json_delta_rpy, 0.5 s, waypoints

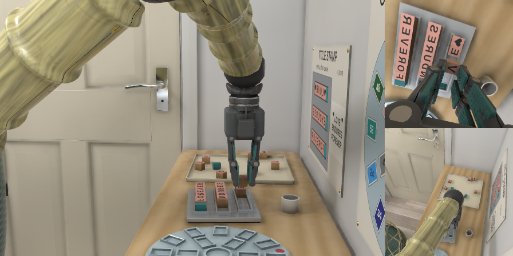R 659 -247 875, 0 0 -100, 89 -46 0, 21. Camera 148 -1005 1150, 45 87 -18, 89 -46 -1

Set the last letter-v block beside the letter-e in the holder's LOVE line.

{"arm": {"position": {"x": -1.2, "y": 0.3, "z": -16.2}, "grip": 0.17}}
